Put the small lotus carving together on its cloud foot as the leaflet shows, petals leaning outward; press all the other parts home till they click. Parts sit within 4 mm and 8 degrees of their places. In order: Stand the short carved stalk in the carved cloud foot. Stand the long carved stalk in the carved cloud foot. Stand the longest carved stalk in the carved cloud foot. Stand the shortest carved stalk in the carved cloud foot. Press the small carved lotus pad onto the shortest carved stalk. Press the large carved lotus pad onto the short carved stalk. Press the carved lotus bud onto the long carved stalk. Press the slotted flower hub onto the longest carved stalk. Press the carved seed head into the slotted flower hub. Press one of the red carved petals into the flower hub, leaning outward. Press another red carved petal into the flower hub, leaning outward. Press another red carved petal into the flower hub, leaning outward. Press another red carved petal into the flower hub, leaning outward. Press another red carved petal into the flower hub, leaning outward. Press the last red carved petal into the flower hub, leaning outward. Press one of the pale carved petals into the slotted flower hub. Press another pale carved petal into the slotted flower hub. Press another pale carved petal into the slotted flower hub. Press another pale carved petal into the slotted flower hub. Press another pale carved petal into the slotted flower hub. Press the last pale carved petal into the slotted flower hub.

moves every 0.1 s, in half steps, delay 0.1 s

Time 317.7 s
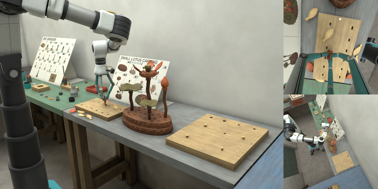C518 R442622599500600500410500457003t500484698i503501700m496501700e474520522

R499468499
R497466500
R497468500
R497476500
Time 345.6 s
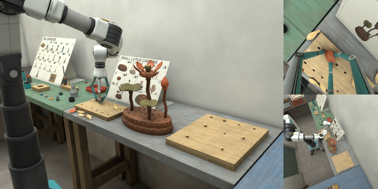C518 R434631619492600504586509450028t500469699i506504700m478512702e463528535

hold
hold
Rm508497499
hold
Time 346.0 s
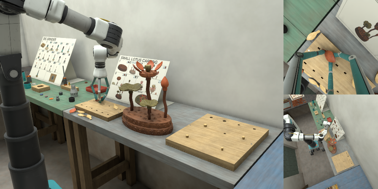C518 R434631619492600505586509450027t500469699i506504700m480511702e463528535

Rm508496498
Rm507495498
Rm506496498
Rm505497499
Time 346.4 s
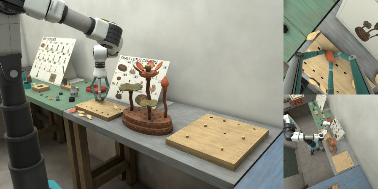C518 R434631619492600505586509450019t500469699i506504700m491505700e463528535

hold
hold
hold
R494492500
R493484501
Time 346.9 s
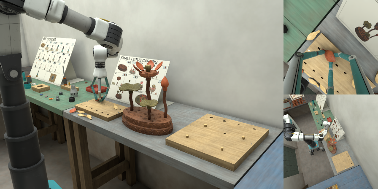C518 R434631619492600505586509450017t500469699i506504700m494504699e463528535

R490480504
R490482504
R491488502
hold
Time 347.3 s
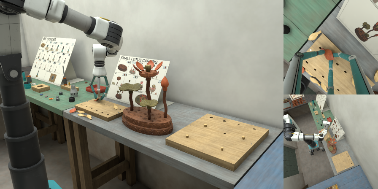C518 R433628620492600505586509450017t500469699i506504700m494504699e463527535

hold
hold
Rt500503500i498498500m502499500
Rt500505500i496498500m504498500
hold
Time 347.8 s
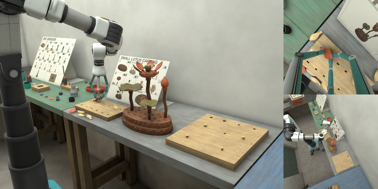C518 R432627620492600505586509450016t500470699i506503700m494503700e463527536

Rt500500501
Rt500504499i492496497m507496497
Rt500510497i486492493m514492493
Rt500514495i481490490m519490490
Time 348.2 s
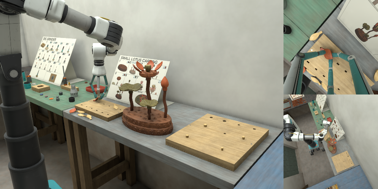C518 R432627620492600505586509450012t500473700i505502700m495502700e464527536

Rt500511497i482491491m518491491
Rt500510498i482492492m519492492
hold
hold
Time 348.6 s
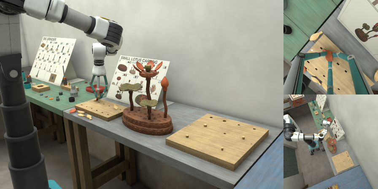C518 R432627620492600505586509450006t500479697i503499699m496499699e464527536

R499494501
R499486501
R500476500
R497468500t500509498i481492492m519492492
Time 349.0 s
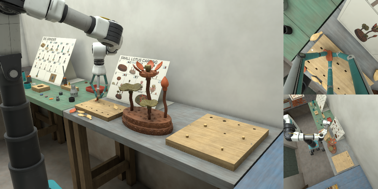C518 R432626620492600505586509450006t500480698i504498699m496499699e464527536

R497464500
R497466500
R497478500i480492492
hold
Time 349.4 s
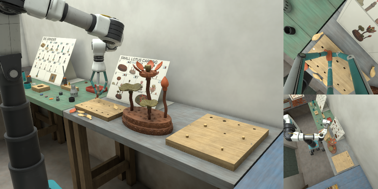C518 R433621620492600505586509450006t500480698i504498699m496499699e465524535

Ri480492491
Rt500510497m520492491
R497498500
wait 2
R500490497500504500500
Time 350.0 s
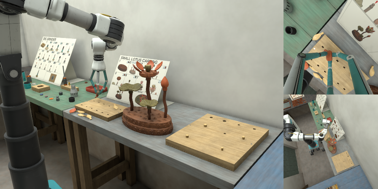C518 R433620620492600505586509450005t500480698i503498700m496499699e466523535

R503480492503512500500
R512464481506528500500
R523452466508546500500e540474446
R533442450510566502500
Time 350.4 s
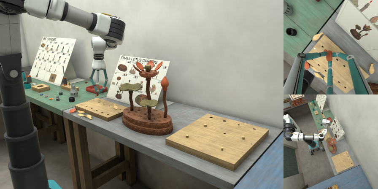C518 R434617618493599507581510443005t500480698i503498700m496499699e469521530

R539436439513580505500
R544432435515588508500
R545432434515592511500
R545432434515592513500
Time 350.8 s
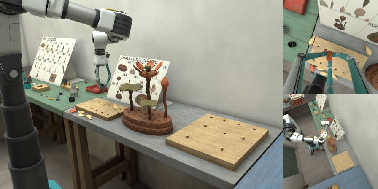C518 R440608611495599516555516418005t500480698i503498700m496499699e476517518

R545434434516592515500
R545434434518592516500
R545434431519592521500
R545434431519590523500
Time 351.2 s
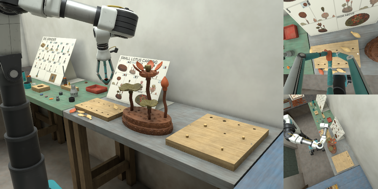C518 R448597601499596527505527404005t500480698i503498700m496499699e481515499

R547434433522588526500
R545434434523588528500t500509498
R545434434523588531500e490468371
R545434434523586533500e483466372
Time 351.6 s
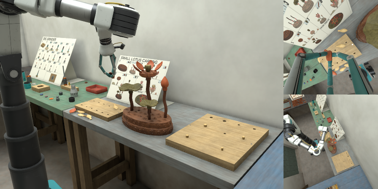C518 R456586590502592539455535418005t500480698i503498700m496499699e482512478

R545432434524584535500
R545434434524582538500
R545434434527582541500
R545434434527580544500
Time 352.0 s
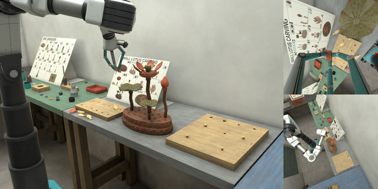C518 R465575580506587549416531455005t500480698i503498700m496499699e478507458

R545434434528578545500
R545434434528576548500
R545436434529574549500
R547436435530574551500
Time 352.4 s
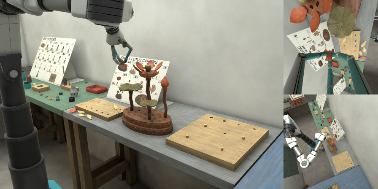C518 R473564570509581558401511500005t500480698i503498700m496499699e471499439

R547440435530572554500
R547448435533570557500
R547460435534568558500
R547474435533564559500
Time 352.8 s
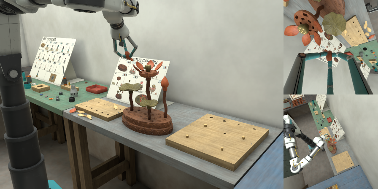C518 R481554559512573567411478539005t500480698i503498700m496499699e460489424

R547484435534562561500e430450439
R548498437534562564500e437466449
R549506436536560565500e440484455
R549514436536558565500e444504459
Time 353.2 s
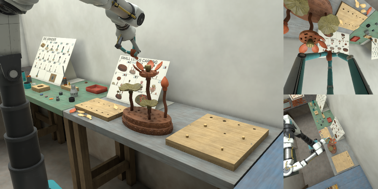C518 R489550549513564576443443559005t500480698i503498700m496499699e449480414

R551520434536556565500e445522461
R548524440534552564500e451540464
R540528446531546561500e459546470
R527532461526534546500e471544480
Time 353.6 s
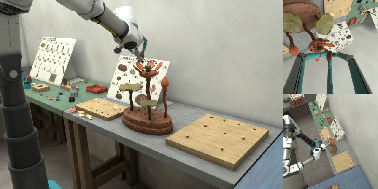C518 R497553539517554582488418556005t500480698i503498700m496499699e441481408

R518536475518522532500e485536489
R508534488e493530498
R503528494504506507500
hold
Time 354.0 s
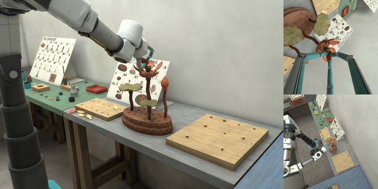C518 R502558534518548586514412546005t500480698i503498700m496499699e437488406

hold
hold
hold
hold
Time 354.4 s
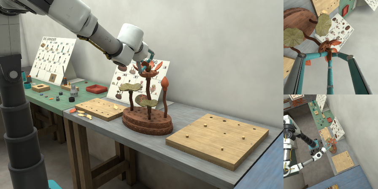C518 R502560533519548586516412545005t500480698i503498700m496499699e437489406

hold
hold
R497496503
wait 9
R497500500496500501500
R496502498494502503500
R496504496490502504500
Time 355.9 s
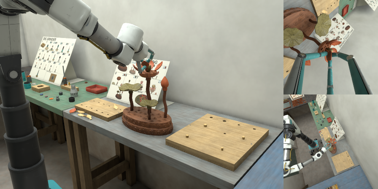C518 R502560533518548586516412545005t500480698i503498700m496499699e438489406

R495504494488502505500
R495504494487502504500
R494506497488500505500
R497506500491500502500
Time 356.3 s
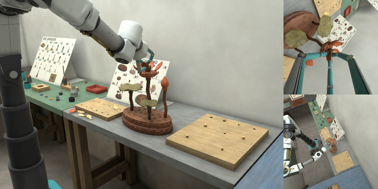C518 R502561532518553583519416550005t500481698i503498700m496499699e439485407

R501504504
R504504507
R502504509
R501506507
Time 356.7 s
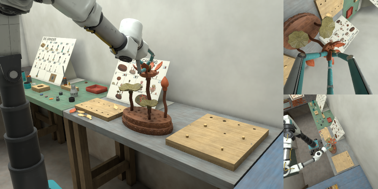C518 R502563532518556581520418553005t500481698i503498700m496499699e441483408

R497508503t500509497
R497510500
R496510498
R497508500i480492491
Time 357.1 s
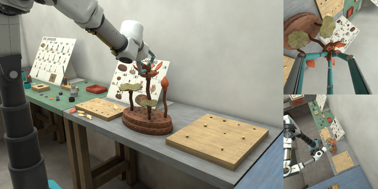C518 R502564533518556581520418553005t500481698i503498700m496499699e442484408

hold
hold
hold
Rt500507498i485494493m515494494
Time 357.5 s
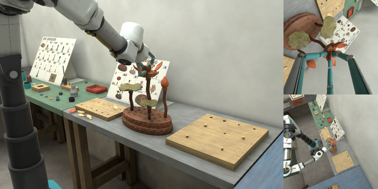C518 R502566533518556581520418553005t500481698i503498700m496499699e442485408

R497496500t500502499i495498498m505498498
Rt500499500i501500500m499500500
R496496498t500499500i501501500m499501500
R496494498t500499500i501501500m499501500
R494492497t500498500i502501500m499501500
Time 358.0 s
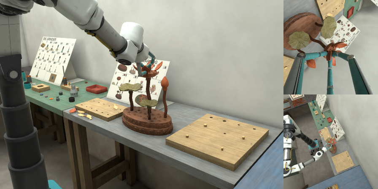C518 R502566533518556581520418553009t500479698i505500700m494500700e442484408

R495486491t500494500i505503499m495504499
R495478486t500489501i512509500m487509500
R492470480i514511500m486510500
R492466477t500496501
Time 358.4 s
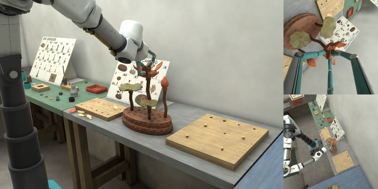C518 R502563531518556581520418553028t500470698i514506700m485506699e441483407

R491466478t500501501m496504500
R492470480t500503501
R493478487t500504500i500501500
R495484491t500504500
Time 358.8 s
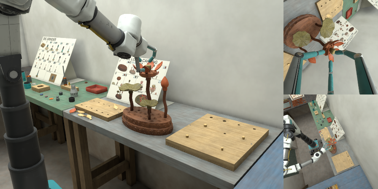C518 R501559527518557580520418553039t500470700i521511700m479512700e437480405

Rt500504500
Rt500504500
hold
Rt500501500
hold
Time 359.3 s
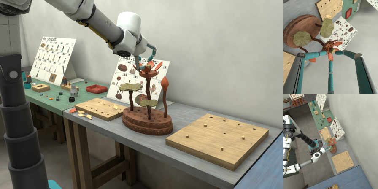C518 R500557526518556581520418553035t500476699i521512700m479512700e435479405

hold
R499488501t500498500i502501500m498501500
R499476501
R499452501m499501500
R497428500e483472496
R497404500e475462490
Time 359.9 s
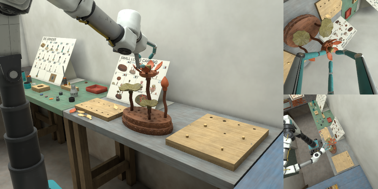C518 R501554526518557581520418553039t500474699i523513700m477513700e434477404

R496394501e475458493
R496404501e478462496
R497426503e483474496
R497454503e490488498
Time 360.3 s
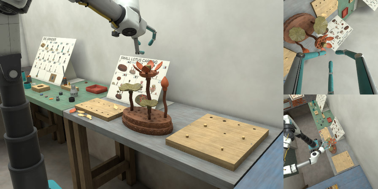C518 R501539526518557580520418554039t500474699i523513700m477513700e431470404

Re496498498
hold
R499496501500500500500
hold
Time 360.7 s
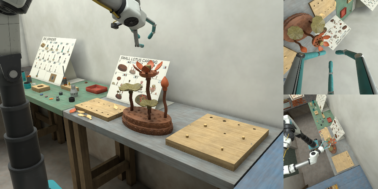C518 R500534526518557580520418554039t500474699i523513700m477513700e429467404

hold
R497498503
R493502507500498500500
R488508514499496501500
R481516523498492504500e520518506
R472524534498486504500e529526511
